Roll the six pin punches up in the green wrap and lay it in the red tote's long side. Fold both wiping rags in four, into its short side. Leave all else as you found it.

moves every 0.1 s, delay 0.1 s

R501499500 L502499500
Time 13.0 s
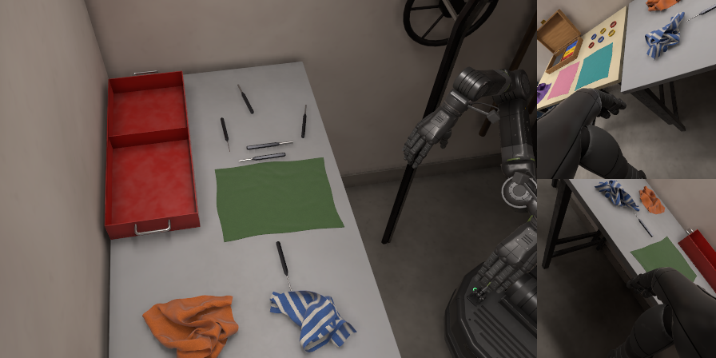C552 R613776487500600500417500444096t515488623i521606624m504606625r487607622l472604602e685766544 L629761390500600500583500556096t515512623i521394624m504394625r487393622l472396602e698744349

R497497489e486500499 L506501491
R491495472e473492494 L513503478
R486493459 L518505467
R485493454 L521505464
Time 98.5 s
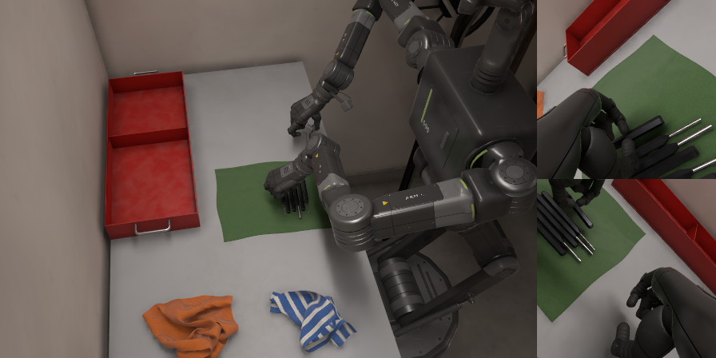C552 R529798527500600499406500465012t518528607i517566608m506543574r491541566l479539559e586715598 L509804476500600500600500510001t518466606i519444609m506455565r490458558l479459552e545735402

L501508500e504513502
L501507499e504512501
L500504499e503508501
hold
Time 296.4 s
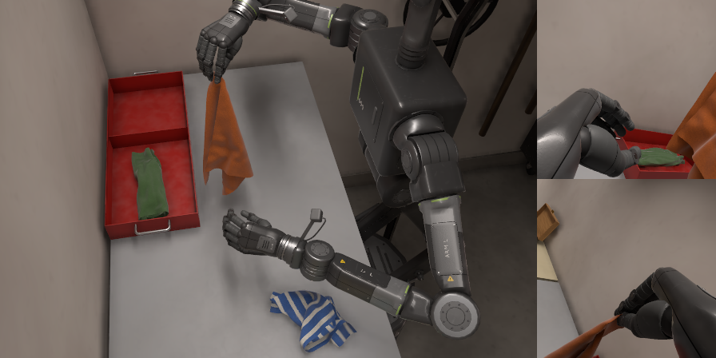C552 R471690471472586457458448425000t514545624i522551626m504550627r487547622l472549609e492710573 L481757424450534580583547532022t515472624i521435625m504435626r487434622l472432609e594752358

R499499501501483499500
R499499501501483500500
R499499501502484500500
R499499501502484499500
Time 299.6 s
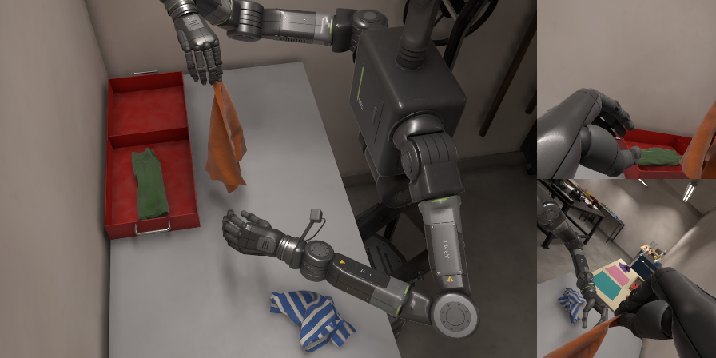C552 R470691471519591463541459419000t515545624i522551626m504550627r487547622l472549609e485709549 L481757424450534580583547532022t515472624i521435625m504435626r487434622l472432609e594752358

hold
hold
hold
hold
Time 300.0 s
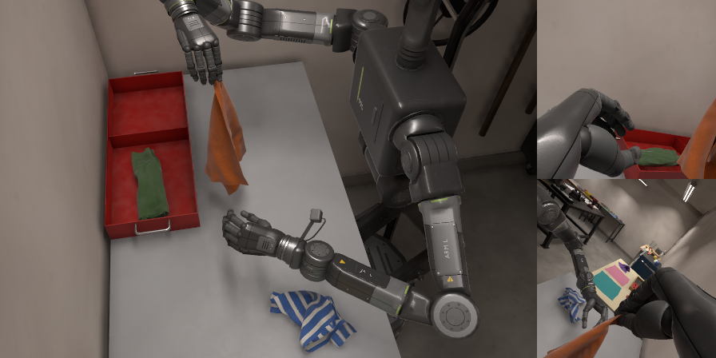C552 R470691471519591463541459419000t515545624i522551626m504550627r487547622l472549609e485709549 L481757424450534580583547532022t515472624i521435625m504435626r487434622l472432609e594752358

hold
hold
hold
hold
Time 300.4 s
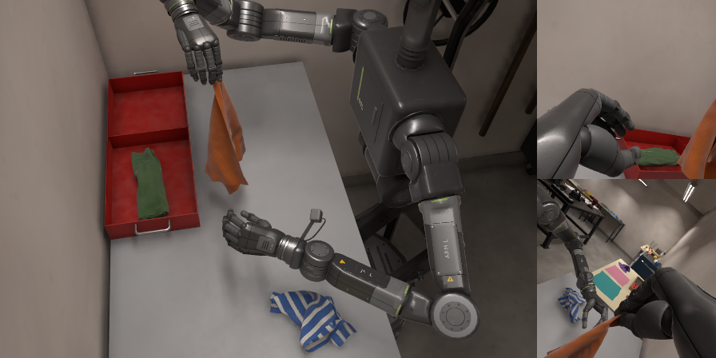C552 R470691471519591463541459419000t514545624i522551626m504550627r487547622l472549609e485709549 L481757424450534580583547532022t515472624i521435625m504435626r487434622l472432609e594752358

hold
hold
hold
hold
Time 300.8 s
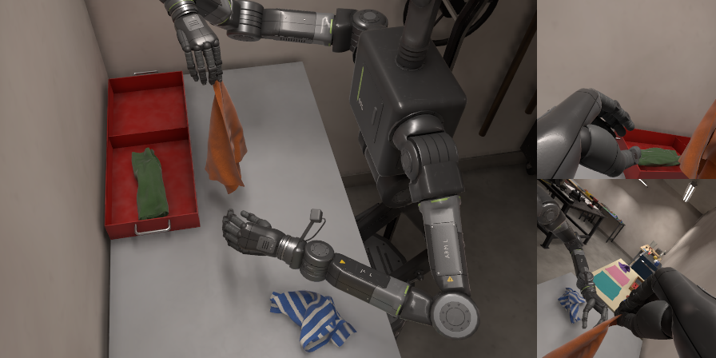C552 R470691471519591463541459419000t514545624i522551626m504549627r487547622l472549609e485709549 L481757424450534580583547532022t515472624i521435625m504435626r487434622l472432609e594752358

hold
hold
hold
hold
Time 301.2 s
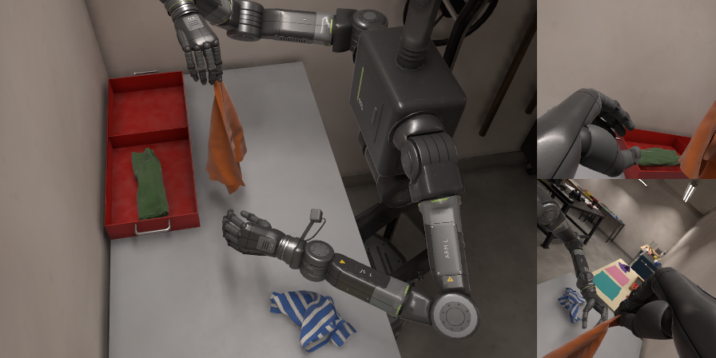C552 R470691471519591463541459419000t514545624i522551626m504549627r487547622l472549609e485709549 L481757424450534580583547532022t515472624i521435625m504435626r487434622l472432609e594752358

hold
hold
hold
hold
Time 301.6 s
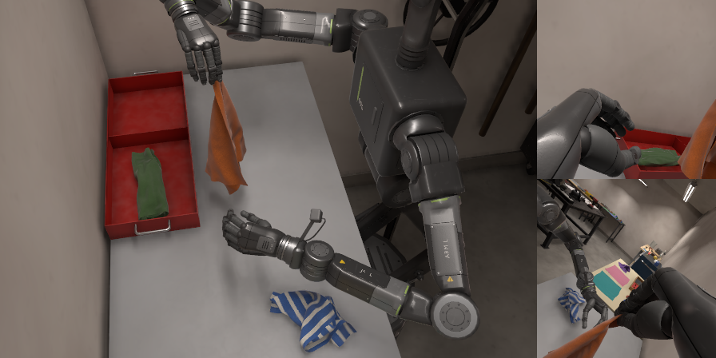C552 R470691471519591463541459419000t515545624i522551626m504549627r487547622l472549609e485709549 L481757424450534580583547532022t515472624i521435625m504435626r487434622l472432609e594752358

hold
hold
hold
hold
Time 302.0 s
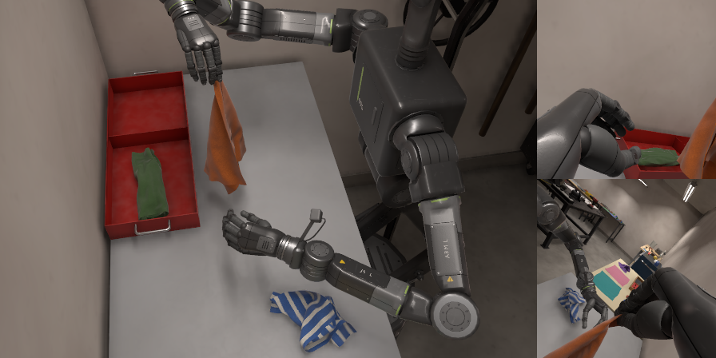C552 R470691471519591463541459419000t515545624i522551626m504549627r487547622l472549609e485709549 L481757424450534580583547532022t515472624i521435625m504435626r487434622l472432609e594752358

hold
hold
hold
hold
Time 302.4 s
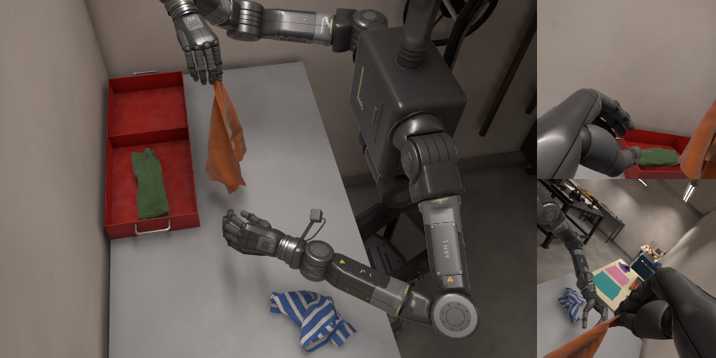C552 R470691471519591463541459419000t515545624i522551626m504549626r487547622l472549609e485709549 L481757424450534580583547532022t515472624i521435625m504435626r487434622l472432609e594752358

hold
hold
hold
hold
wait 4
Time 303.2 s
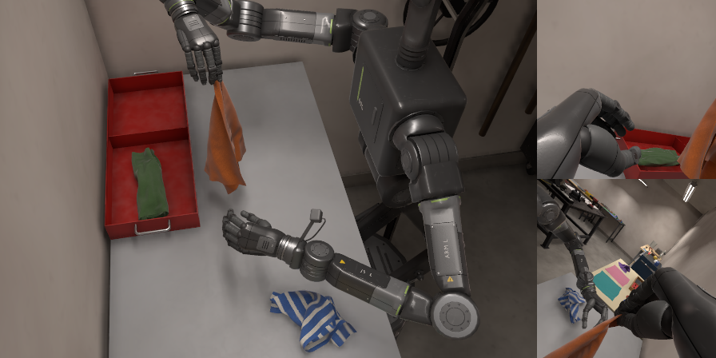C552 R470691471519591463541459419000t515545624i522551626m504549626r487547622l472549609e485709549 L481757424450534580583547532022t515472624i521435625m504435626r487434622l472432609e594752358

hold
hold
hold
hold
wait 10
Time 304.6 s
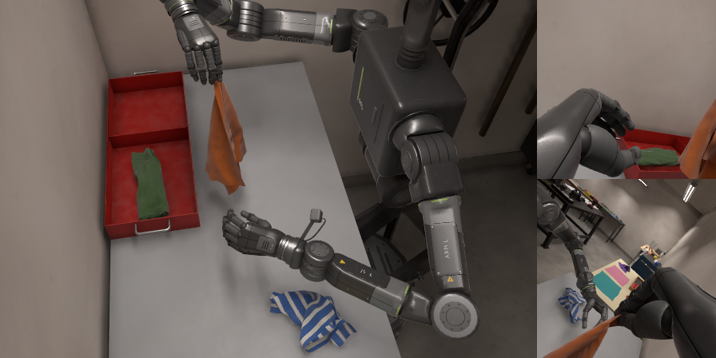C552 R470691471519591463541459419000t515545625i522551626m504549626r487547622l472549609e485709549 L481757424450534580583547532022t515472624i521435625m504435626r487434622l472432609e594752358

hold
hold
hold
hold
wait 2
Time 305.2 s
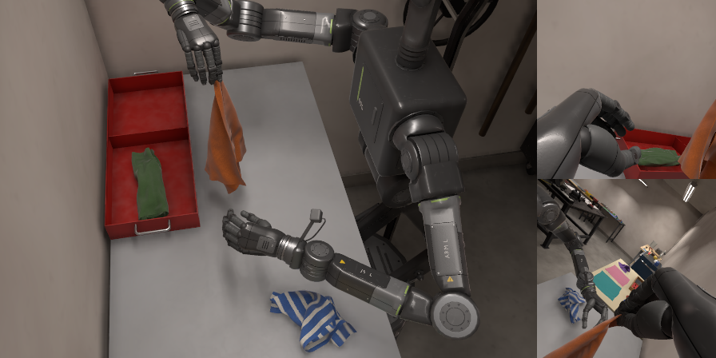C552 R470691471519591463541459419000t515545624i522551626m504549626r487547622l472549609e485709549 L481757424450534580583547532022t515472624i521435625m504435626r487434622l472432609e594752358

hold
hold
hold
hold
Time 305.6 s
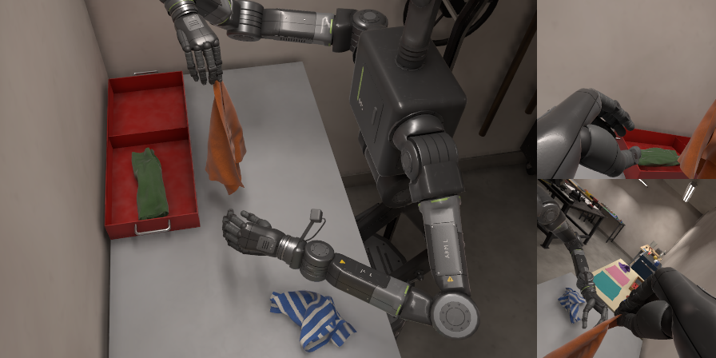C552 R470691471519591463541459419000t515545625i522551626m504549626r487547622l472549609e485709549 L481757424450534580583547532022t515472624i521435625m504435626r487434622l472432609e594752358

hold
hold
hold
hold
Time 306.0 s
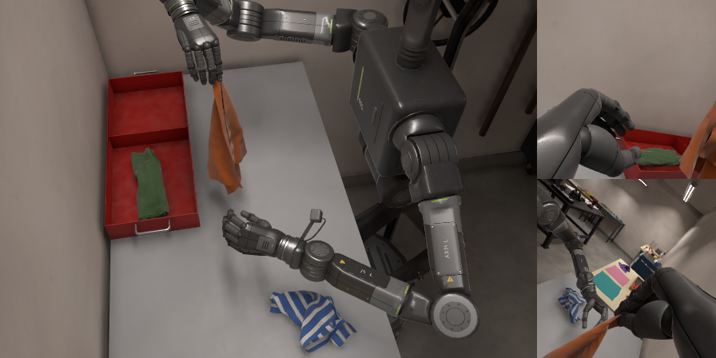C552 R470691471519591463541459419000t515545625i522551626m505549626r487547622l472549609e485709549 L481757424450534580583547532022t515472624i521435625m504435626r487434622l472432609e594752358

hold
hold
hold
hold
hold
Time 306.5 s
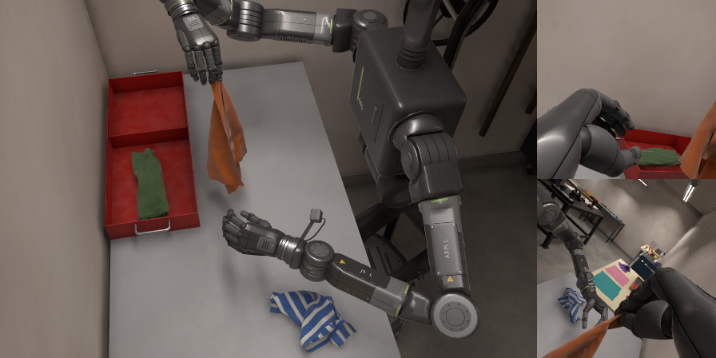C552 R470691471519591463541459419000t515545625i522551626m504549626r487547622l472549609e485709549 L481757424450534580583547532022t515472624i521435625m504435626r487434622l472432609e594752358

hold
hold
hold
hold
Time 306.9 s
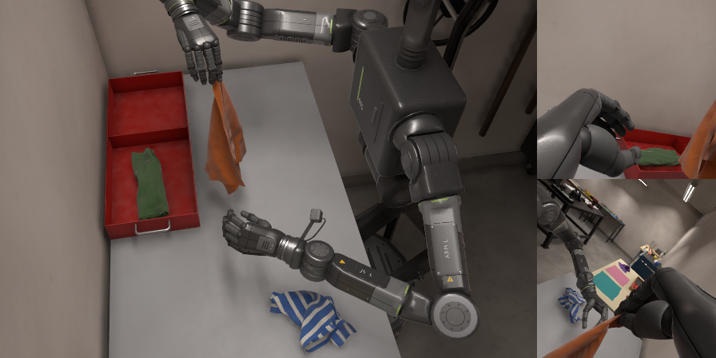C552 R470691471519591463541459419000t515545624i522551626m505549626r487547622l472549609e485709549 L481757424450534580583547532022t515472624i521435625m504435626r487434622l472432609e594752358

hold
hold
hold
hold
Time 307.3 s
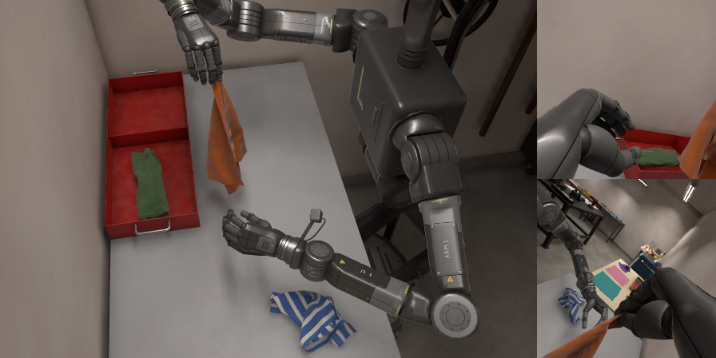C552 R470691471519591463541459419000t515545624i522551626m505549626r487547622l472549609e485709549 L481757424450534580583547532022t515472624i521435625m504435626r487434622l472432609e594752358

hold
hold
hold
hold
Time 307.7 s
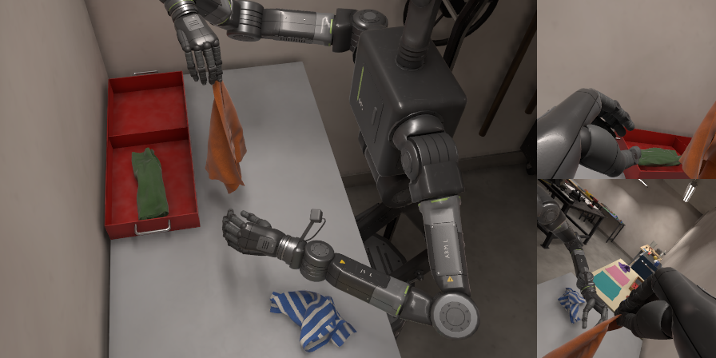C552 R470691471519591463541459419000t515545625i522551626m505549626r487547622l472549609e485709549 L481757424450534580583547532022t515472624i521435625m504435626r487434622l472432609e594752358

hold
hold
hold
hold
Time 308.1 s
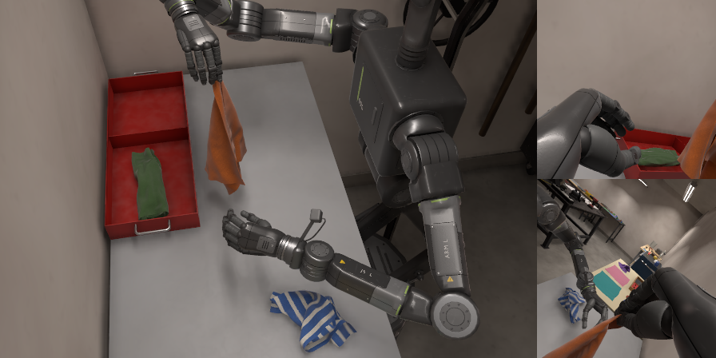C552 R470691471519591463541459419000t515545625i522551626m505549626r487547622l472549609e485709549 L481757424450534580583547532022t515472624i521435625m504435626r487434622l472432609e594752358

hold
hold
hold
hold
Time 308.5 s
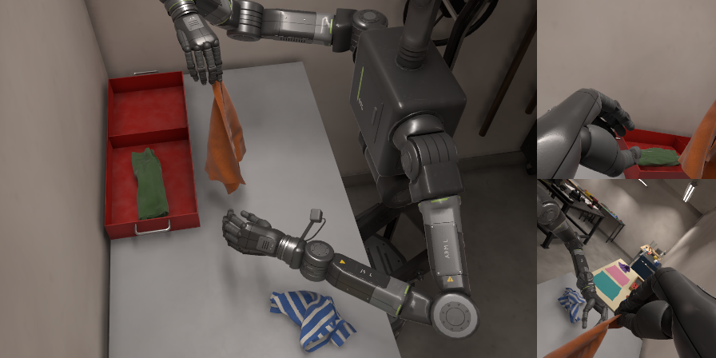C552 R470691471519591463541459419000t515545625i522551626m505549626r487547622l472549609e485709549 L481757424450534580583547532022t515472624i521435625m504435626r487434622l472432609e594752358

R500499501500503500500 L500500504501499499500
R499498501500507500500 L499500508502499498500e495500499
R498499502500509500500 L499501510503499498500e494500499
R498499502499508500500 L499501510503500497500e493500499
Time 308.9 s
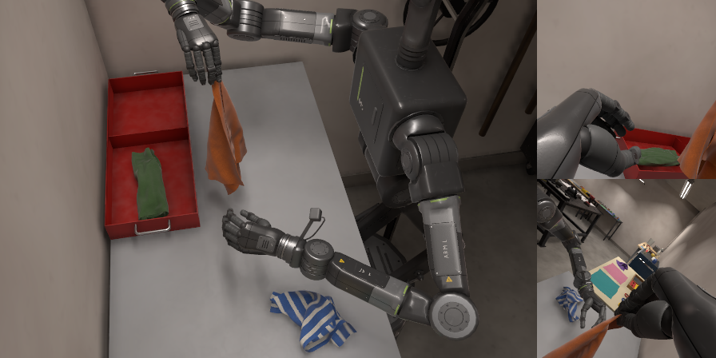C552 R470690471517591462536459416000t515545625i522551626m505549626r487547622l472549609e486710551 L481758425450533580583544534022t515472624i521435625m504435626r487434622l472432609e593752358

R498499502499508500500 L499501510503500497500e493498498
R498499501499509500500 L499500510503499497500
R499499501499509500500 L500501510503499497500
R499499501499508500500 L500501509503499497500
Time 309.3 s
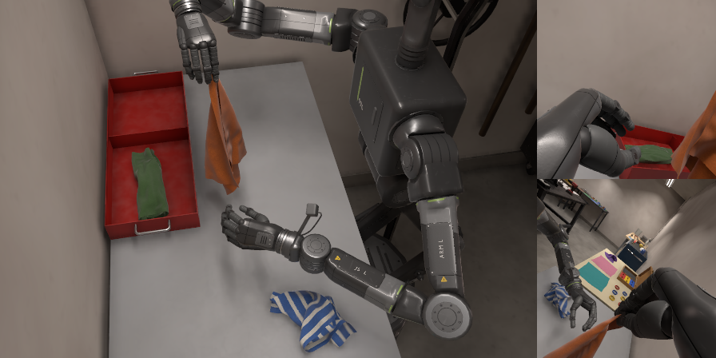C552 R468691471512591460526458413000t515545625i522551626m505549626r487547622l472549609e486711554 L480758429450532581584539536022t515472624i521435625m504435626r487434622l472432609e590751358

R498499501499508500500 L499501509503500497500
R498499501499509500500 L499501509503500498500
R498499501499509500500 L499501509503499498500
R498498501499509500500 L499501509503499497500
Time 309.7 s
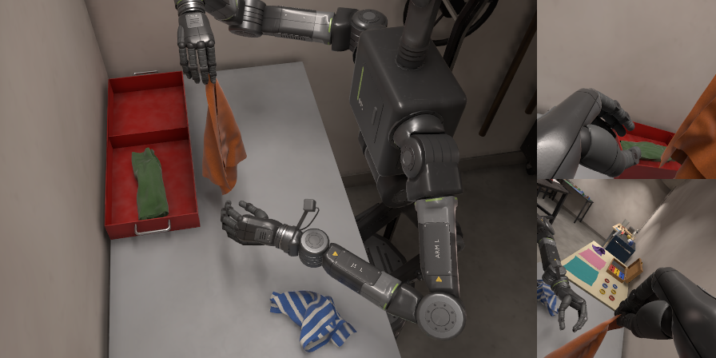C552 R467691471507590458515457411000t515545625i522551626m505549626r487547622l472549609e487712558 L480759432451530582586535538022t515472624i521435625m504435626r487434622l472432609e587752358

R498499501499509500500 L499501510503500497500
R499499501499508500500 L499501509502500497500
R500499501499505500500 L500500506
R501499501500502500500
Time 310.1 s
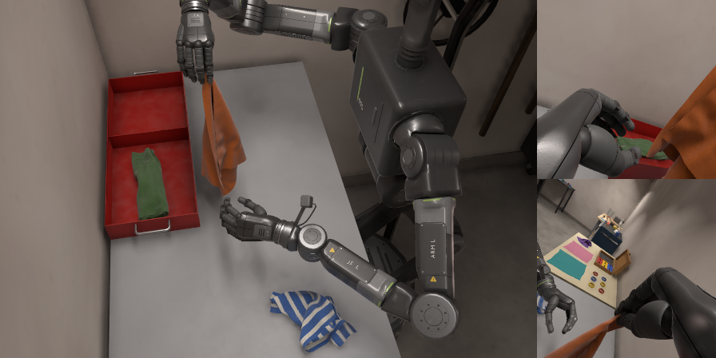C552 R466691471503590456505456410000t515545625i522551626m505549626r487547622l472549609e488712561 L479760436452529583587529540022t515472624i521435625m504435626r487434622l472432609e584752358

hold
L501499501
hold
hold
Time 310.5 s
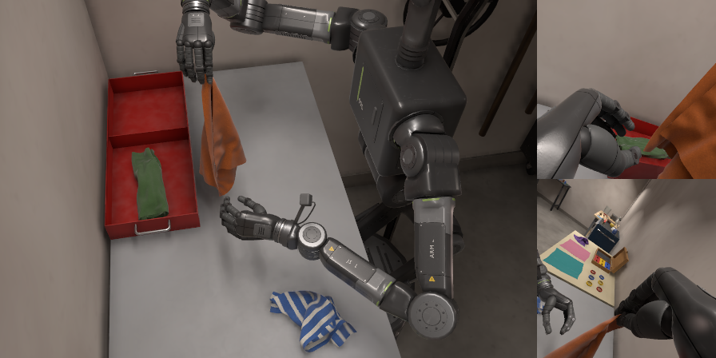C552 R466691471502590456504456410000t515545625i522551626m505549626r487547622l472549609e488712561 L479760436452529583587529540022t515472624i521435625m504435626r487434622l472432609e584752358

hold
hold
L501498500
hold
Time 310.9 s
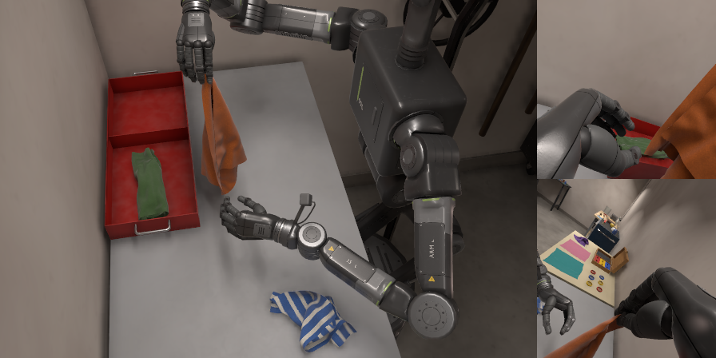C552 R466691471502590456504456410000t515545625i522551626m505549626r487547622l472549609e488712561 L479760436452529583587529540022t515472624i521435625m504435626r487434622l472432609e584752358

hold
hold
hold
hold
hold
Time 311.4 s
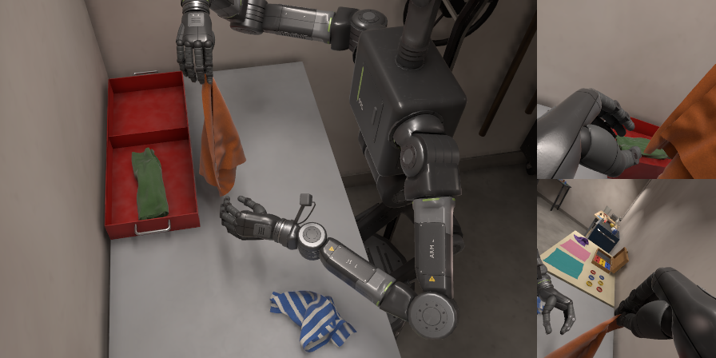C552 R466691471502590456504456410000t515545625i522551626m505549626r487547622l472549609e488712561 L479760436452529583587529540022t515472624i521435625m504435626r487434622l472432609e584752358

hold
hold
hold
hold
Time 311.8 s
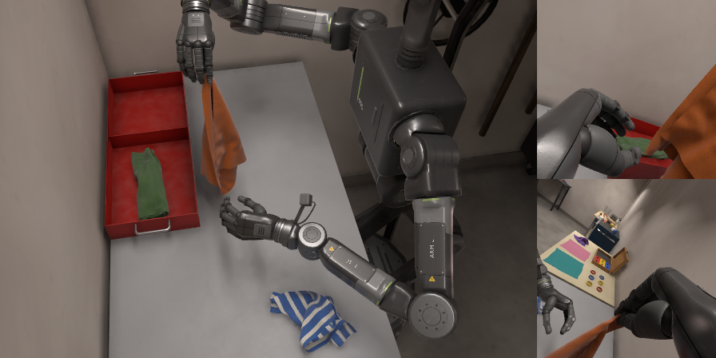C552 R466691471502590456504456410000t515545625i522551626m505549626r487547622l472549609e488712561 L479760436452529583587529540022t515472624i521435625m504435626r487434622l472432609e584752358

hold
hold
hold
hold
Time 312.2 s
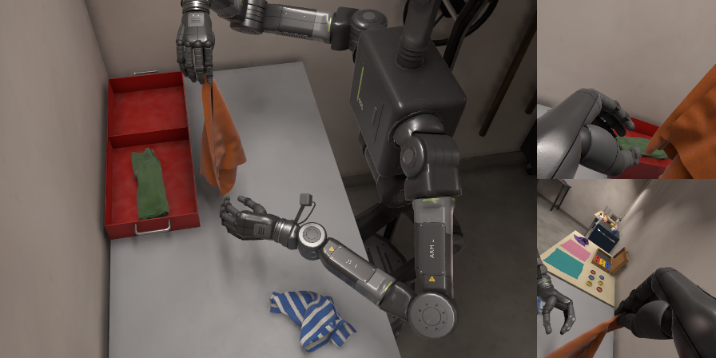C552 R465691471502590456504456410000t515545625i522551626m505549626r487547622l472549609e488712561 L479760436452529583587529540022t515472624i521435625m504435626r487434622l472432609e584752358

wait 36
L495502508502501499500
L489505515504502497500
L485507518505502496500
R500499501 L485507517505502496500
L488506516504502497500
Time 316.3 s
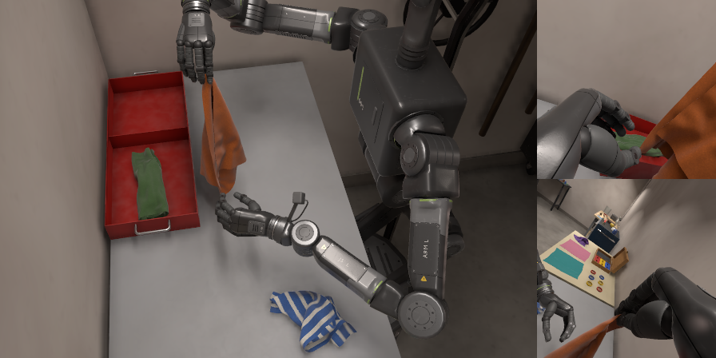C552 R465691471502590456504456410000t515545625i522551626m505549626r487547622l472549609e488712561 L475762441455527585589524539022t515472624i521435625m504435626r487434622l472432609e577756361

L491504514502501498500
L494503512
R502498501 L496502511
L496502511
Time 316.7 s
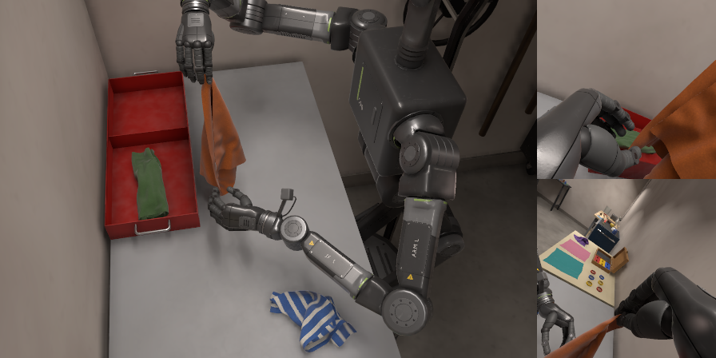C552 R465691471502590456504456410000t515545625i522551626m505549626r487547622l472549609e488712561 L471764447457525587590520539022t515472624i521435625m504435626r487434622l472432609e571759364

L496502511
L495502511
L496502510
L498501507
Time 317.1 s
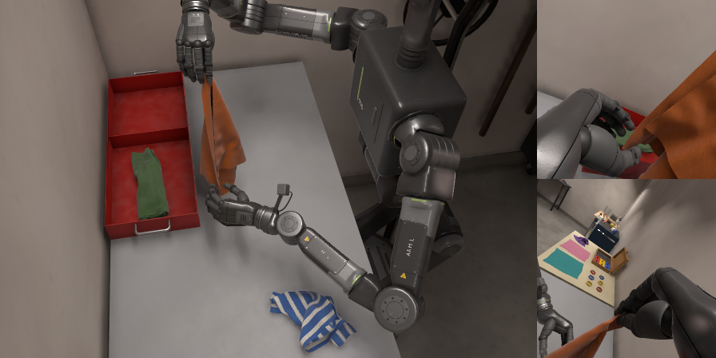C552 R465691471502590456504456410000t515545625i522551626m505549626r487547622l472549609e488712560 L469765451457525587590520539022t515472624i521435625m504435626r487434622l472432609e568761366

hold
hold
hold
hold
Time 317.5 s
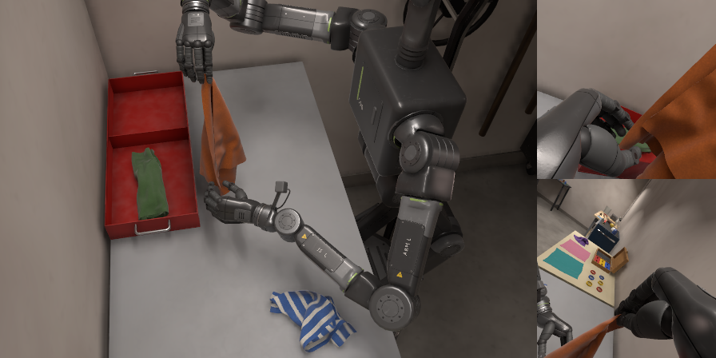C552 R465691471502590456504456410000t515545625i522551626m505549626r487547622l472549609e488712561 L468766452457525587590520539022t515472624i521435625m504435626r487434622l472432609e568762367

hold
L501500499
hold
hold
hold
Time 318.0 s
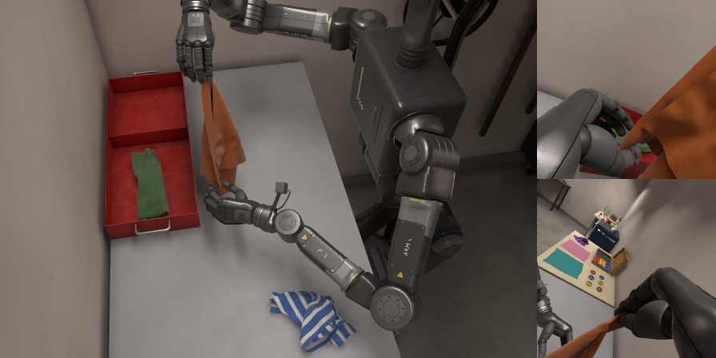C552 R465691471502590456504456410000t515545625i522551626m505549626r487547622l472549609e488712561 L468766452457525587590520539022t515472624i521435625m504435626r487434622l472432609e568762367

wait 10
Lt500498500i500502500m500503500r500502500l500502500
Lt500495500i500504500m500506500r500505500l500505500
Li500504500
Lt500496500i500505500m500506500r500505500l500505500
Lt500496500i500505500m500506500r500505500l500505500
Lt500496500i500505500m500506500r500505500l500505500
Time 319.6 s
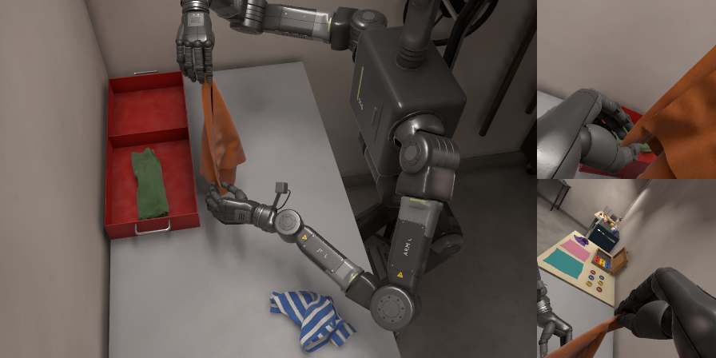C552 R465691471502590456504456410000t515545625i522551626m505549626r487547622l472549609e488712561 L468766452457525587590520539011t515467624i521440625m504442626r487440622l472438609e568762367

Lt500496500i500505500m500506500r500505500l500505500
Lt499496500i500505500m500505500r500505500l500505500
Lt499496500i500505500r500505500l500505500
Lt500496500i500505500m500505500r500505500l500505500
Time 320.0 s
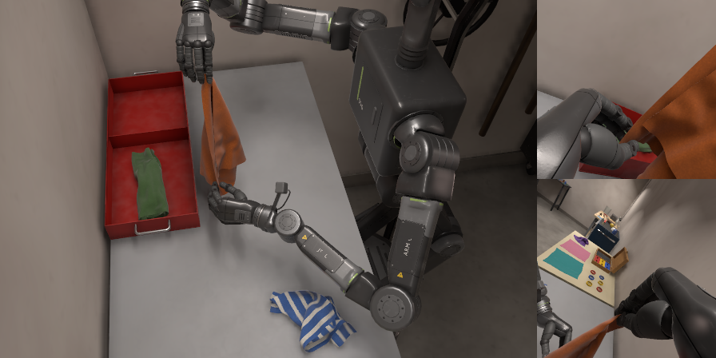C552 R465691471502590456504456410000t515545625i522551626m505549626r487547622l472549609e488712561 L468766452457525587590520539000t515462624i521446626m504449626r487446622l472444609e568762367

Lt500495500i500506499r500505500l500505500
Lt500494500i500506498m500504499r500505500l501505500
Lt500493499
Lt501483493i499510496m501506496
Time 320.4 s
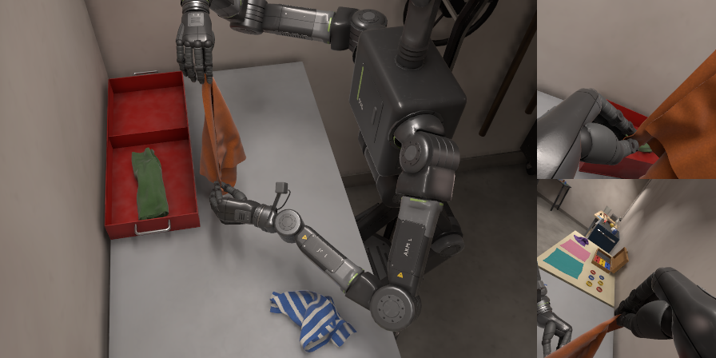C552 R465691471502590456504456410000t515545625i522551626m505549626r487547622l472549609e488712560 L468766452457525587590520539000t515462626i522448626m504451627r487452622l472450609e568762367

Lt504468484i497519492m501510494
Lt506457474i496526487m502513492
hold
Lm503510494
